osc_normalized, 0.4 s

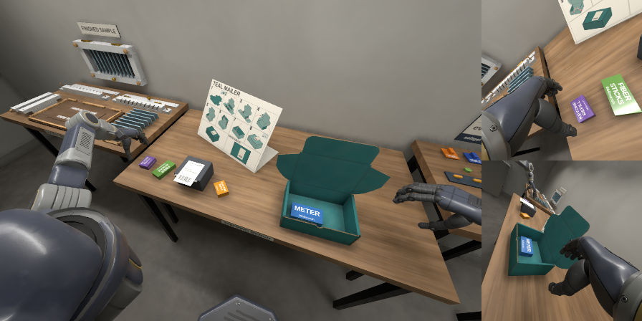R 482 -319 191, 19 37 -91, 41 81 42, 69, tips 15 4 124, 21 89 125, 4 89 125, -12 90 122, -28 91 108. L 507 656 88, 0 0 -100, -100 -3 0, 88, tips 15 5 124, 21 -98 125, 4 -98 125, -13 -98 121, -27 -95 107. Base. Head 20 46. Camera 109 28 628, 65 24 -72, 34 -94 0

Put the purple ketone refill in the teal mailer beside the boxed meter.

[0.000, 0.000, 0.000, 0.000, 0.000, 0.000, -0.46, 0.000, 0.000, 0.000, 0.000, 0.000, 0.000, 0.000, 0.000, 0.000, 0.000, 0.000, 0.000, 0.000, 0.000, 0.000, -0.007, -0.060, -0.095, -0.001, 0.001, 0.013, -0.66, 0.000, -0.051, 0.013, 0.001, 0.025, 0.007, 0.000, 0.021, 0.006, 0.000, 0.019, 0.000, -0.002, 0.015, 0.010, 0.000, 0.000, 0.000, 0.000, 0.000]
